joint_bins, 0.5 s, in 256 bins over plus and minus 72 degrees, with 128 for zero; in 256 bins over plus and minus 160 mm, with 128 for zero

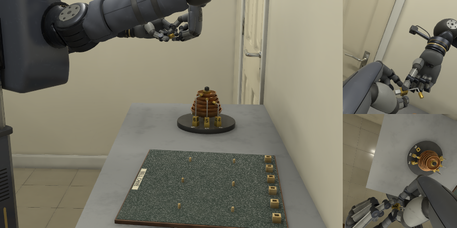R joints 128 59 -120 97 131 -86 107, 474 -232 272, -24 83 -51, 13 -49 -86, 4, tips 15 31 124, 16 55 125, 7 45 63, -11 42 56, -22 42 51. L joints 63 14 -68 107 27 -32 99, 474 -217 271, -14 -93 -35, -91 26 -33, 13, tips 16 -28 124, 15 -66 126, 6 -44 72, -10 -40 64, -22 -39 57. Torso joints 696. Base. Camera -826 -1229 491, 76 59 -29, 61 -79 0

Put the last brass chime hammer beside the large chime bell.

128 128 128 128 128 128 127 0 128 128 128 128 128 128 128 128 128 128 128 128 128 128 128 135 144 129 137 142 132 126 33 128 128 128 128 129 127 128 128 129 128 128 128 129 128 129 128 128 128 128
